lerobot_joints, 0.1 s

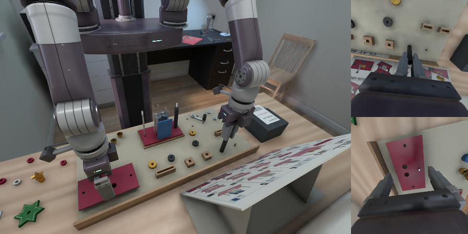R joints 5 60 25 63 0 32 -94, 531 -235 66, 0 0 -100, -100 2 0, 94. L joints -3 64 12 65 0 38 1, 562 166 99, 0 0 -100, 2 100 0, 15. Torso joints 870. Base. Camera 815 -184 497, -67 37 -65, 44 90 5
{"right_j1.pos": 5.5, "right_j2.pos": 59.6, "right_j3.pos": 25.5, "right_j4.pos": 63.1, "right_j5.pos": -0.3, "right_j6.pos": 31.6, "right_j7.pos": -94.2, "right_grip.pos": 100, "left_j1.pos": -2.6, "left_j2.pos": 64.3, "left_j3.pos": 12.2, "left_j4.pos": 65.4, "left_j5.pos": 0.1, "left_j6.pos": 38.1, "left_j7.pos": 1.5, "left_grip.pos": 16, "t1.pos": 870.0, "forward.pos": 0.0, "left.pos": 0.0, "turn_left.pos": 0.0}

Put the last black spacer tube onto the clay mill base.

{"right_j1.pos": 5.5, "right_j2.pos": 59.6, "right_j3.pos": 25.5, "right_j4.pos": 63.1, "right_j5.pos": -0.2, "right_j6.pos": 31.6, "right_j7.pos": -94.2, "right_grip.pos": 100, "left_j1.pos": -2.6, "left_j2.pos": 63.8, "left_j3.pos": 12.2, "left_j4.pos": 65.7, "left_j5.pos": 0.1, "left_j6.pos": 38.2, "left_j7.pos": 1.5, "left_grip.pos": 0, "t1.pos": 870.0, "forward.pos": 0.0, "left.pos": 0.0, "turn_left.pos": 0.0}
